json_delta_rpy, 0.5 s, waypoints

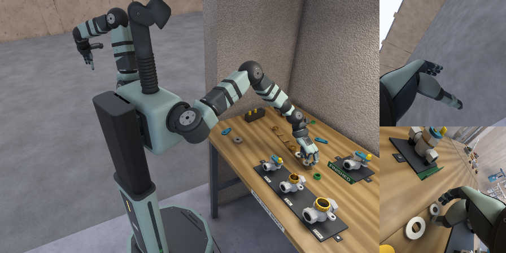R 487 -471 37, 0 -1 -100, -25 -97 1, 37, tips 13 15 104, 20 65 105, 5 65 105, -8 34 55. L 74 630 319, 0 3 -100, -31 -95 -2, 81, tips 13 10 103, 18 -89 104, 3 -89 105, -11 -90 102. Base. Camera -384 -748 810, 52 63 -58, 74 -67 -7

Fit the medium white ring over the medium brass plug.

{"right": {"position": {"x": 0.3, "y": -0.1, "z": -20.3}, "rotation": {"roll": -0.1, "pitch": 0.0, "yaw": 0.0}, "grip": 0.47, "thumb": {"thumb_x": 0.1, "thumb_y": -0.2, "thumb_z": 0.0}, "index": {"index_x": 0.0, "index_y": -0.1, "index_z": 0.0}, "middle": {"middle_x": 0.0, "middle_y": -0.1, "middle_z": 0.0}, "ring": {"ring_x": 0.0, "ring_y": 0.2, "ring_z": -0.4}}, "left": {"position": {"x": 0.1, "y": 0.3, "z": -0.1}}, "base": {"forward": -0.1, "left": 0.0, "turn_left": 0.0}}
